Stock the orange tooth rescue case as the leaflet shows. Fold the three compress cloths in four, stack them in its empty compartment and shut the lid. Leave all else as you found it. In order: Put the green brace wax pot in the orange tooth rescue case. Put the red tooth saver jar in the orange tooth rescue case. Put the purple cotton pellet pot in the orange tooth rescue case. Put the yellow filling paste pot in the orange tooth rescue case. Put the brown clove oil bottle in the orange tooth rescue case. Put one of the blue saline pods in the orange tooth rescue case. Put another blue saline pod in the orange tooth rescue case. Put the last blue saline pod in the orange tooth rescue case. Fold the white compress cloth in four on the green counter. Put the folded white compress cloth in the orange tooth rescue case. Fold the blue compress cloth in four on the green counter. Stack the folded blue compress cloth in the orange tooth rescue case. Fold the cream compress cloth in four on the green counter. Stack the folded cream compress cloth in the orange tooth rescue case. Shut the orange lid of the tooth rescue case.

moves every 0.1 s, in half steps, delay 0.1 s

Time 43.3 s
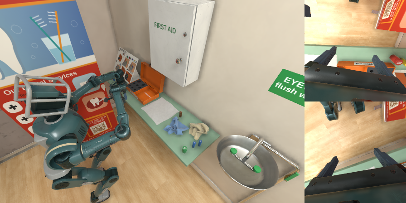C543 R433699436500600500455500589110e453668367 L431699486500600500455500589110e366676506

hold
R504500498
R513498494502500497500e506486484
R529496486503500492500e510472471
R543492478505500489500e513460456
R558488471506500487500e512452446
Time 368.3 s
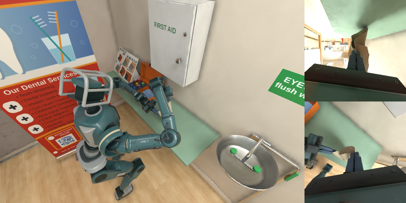C543 R523660424540587529591463483002e518647343 L508704431575539447564476573002e413683513

R498500499513530509500 L489484519515492496500
R498500499514530512500 L491484518515492496500
R497500501515532510500 L489484519516492498500
R500500500515532510500 L488482518519492501500
R500500500516530508500 L488480518522492503500
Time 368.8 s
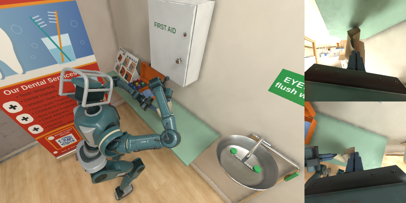C543 R522660423540587530586475457002e518647342 L506701436579543457559466574002e411681514

R498500499518530509500 L487480520522490503500
R498500499518530509500e498498489 L487480520522490503500
R498502499516530508500 L488478521524490504500
R498502499516530508500 L487478520523490506500
R498502499518530509500 L487476520523490506500
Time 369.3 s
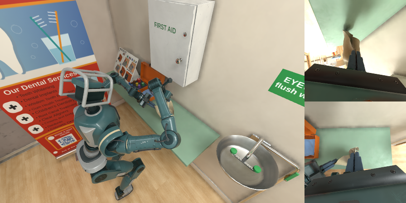C543 R522661423542585532570492429002e518647341 L502694442581553475553451569002e411669514

R498500499518530509500 L487474520524490504500
R498502499516530508500 L487474520524492504500
R498502499516530508500 L488476518522490503500
R498502499518530509500 L489474519522490503500
R499502497518530509500 L489474517524490504500
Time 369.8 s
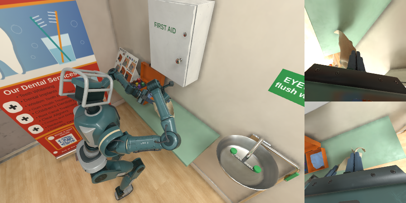C543 R521661423544584533548510413002e518648340 L498688447580559494549440563002e412659512

R499502497516532508500 L491474518524490504500
R497502498516532508500 L491474518524490504500e507454483
R497502498518530509500 L492474516521492504500e505454482
R498502499518528509500 L493476514520492506500
R498502499519528511500 L495478511514492507500
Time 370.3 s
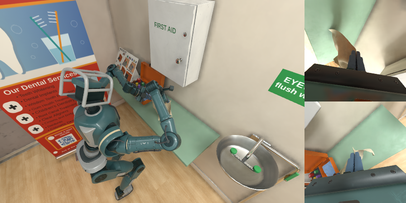C543 R521662422546582534521528406002e518649339 L496681451578562513547430553002e414647508

R498502499519528511500 L493480510512494508500
R498500499519528511500 L493478510511494509500
R498502499521528509500 L493478510511494509500
R498502499521528509500 L493478510509494508500
R498502499521528509500 L494478508509496508500
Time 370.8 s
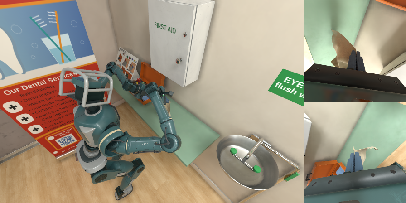C543 R521662422547580537496544410002e518650338 L494676454572566523550428549002e415642505

R497500498519528511500 L496478509509496508500
R497502498519528511500 L496480509511494509500
R498502499519528511500 L496480509511494509500
R498502499521528509500e497496493 L497480508509494508500
R498502499521528509500 L497478508509496508500
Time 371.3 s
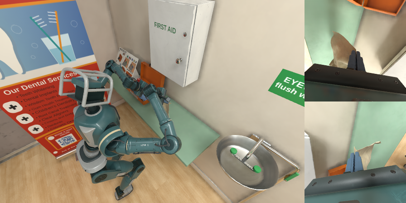C543 R520663422550577539467559426002e518651336 L493669457564569533554429545002e416636500

R497500498521528509500 L497480508511496509500
R498502499518526509500 L498482506510496507500
R499502497514522507500 L499486504508496506500
R498502499511516505500 L499488504507496504500
R498500499507510504500 L499492502
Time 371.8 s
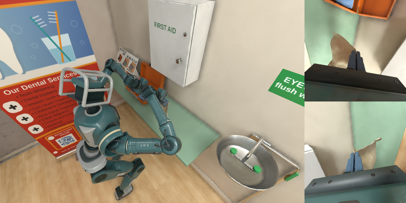C543 R520663421554575540448566446002e518651336 L492665458558570541557429542002e417632497

L500498500
hold
hold
L500500500
hold
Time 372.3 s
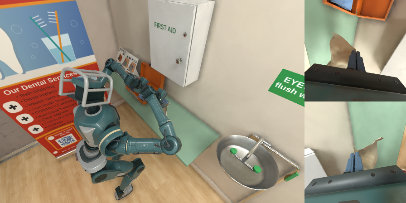C543 R519663421554575539445566449002e518651336 L492664458557570542557429542002e418631496

hold
hold
hold
hold
hold
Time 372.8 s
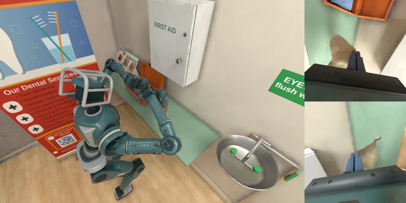C543 R519663421554575539446566449002e518651336 L492664458557570542557429542002e418631496

hold
hold
hold
hold
hold
